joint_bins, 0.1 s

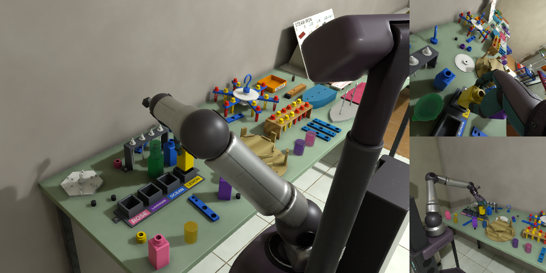R joints -47 44 -66 95 3 57 80, 530 -91 125, 0 0 -100, -1 -100 0, 36, tips 16 20 125, 24 71 126, 7 72 125, -10 43 56, -22 42 51. Torso joints 606. Base. Camera -188 667 880, 54 -63 -56, -74 -67 5

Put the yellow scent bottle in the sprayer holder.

129 129 129 128 129 126 128 58 128 128 128 128 128 128 128 128 128 128 128 128 128 128 128 128 128 128 128
